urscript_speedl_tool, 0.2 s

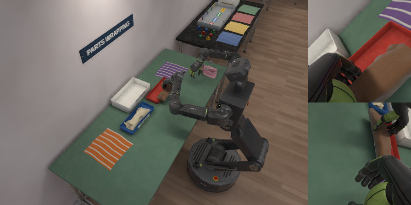R 359 1271 1521, 15 99 8, -87 17 -46, 37, tips 15 21 124, 21 73 125, 4 73 125, -12 74 121, -28 75 109. L 107 1320 1412, 1 100 -1, 77 -1 -64, 45, tips 20 -11 125, 21 -72 127, 4 -70 127, -13 -68 122, -28 -61 109. Base. Camera 1407, -1 73 69, 100 1 0

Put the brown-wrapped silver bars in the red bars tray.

speedl(in_tool([0.000, 0.000, 0.000, 0.00, 0.00, 0.00]), a=5) # right
rq_move(156) # right
set_thumb([0.000, 0.000, 0.000]) # right
set_index([0.000, 0.000, 0.000]) # right
set_middle([0.000, 0.000, 0.000]) # right
set_ring([0.000, 0.000, 0.000]) # right
set_little([0.000, 0.000, 0.000]) # right
speedl(in_tool([-0.004, -0.159, 0.000, 0.00, 0.01, 0.03]), a=5) # left
rq_move(174) # left
set_thumb([0.000, 0.000, 0.000]) # left
set_index([0.000, 0.000, 0.000]) # left
set_middle([0.000, 0.000, 0.000]) # left
set_ring([0.000, 0.000, 0.000]) # left
set_little([0.000, 0.000, 0.000]) # left
set_base([0.000, 0.000, 0.00])
